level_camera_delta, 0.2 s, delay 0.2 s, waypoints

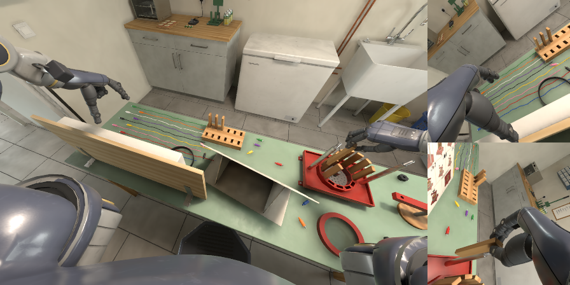R 470 394 271, 3 95 33, -73 -20 65, 6, tips 15 35 124, 25 56 126, 8 57 126, -10 43 56, -22 42 51. L -319 297 351, 0 100 0, -33 0 -95, 96, tips 15 12 123, 23 -106 124, 6 -106 125, -10 -40 66, -21 -39 60. Base. Camera 1469, 0 81 59, 100 0 0

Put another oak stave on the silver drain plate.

R609493470500501500494t505526489i497487494m497487493r500499500l500500500 L500500500500500500500t500500500i500500500m500500500l500500500 B500500500
